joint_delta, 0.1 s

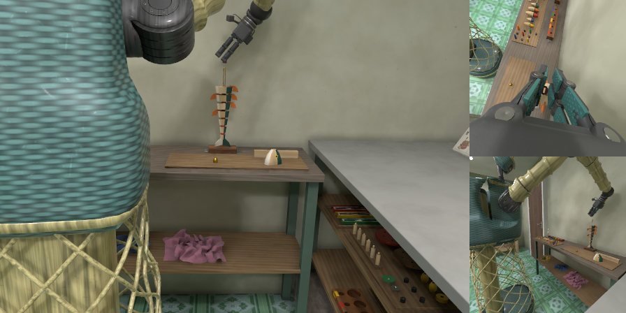R joints 138 33 7 79 10 -66 -107, 835 -377 405, 3 63 -78, 100 -6 -1, 12. Torso joints 722. Base. Camera -826 -316 463, 96 -7 -28, -6 -100 3

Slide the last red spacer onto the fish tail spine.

R472492517456496467489488 B500500500
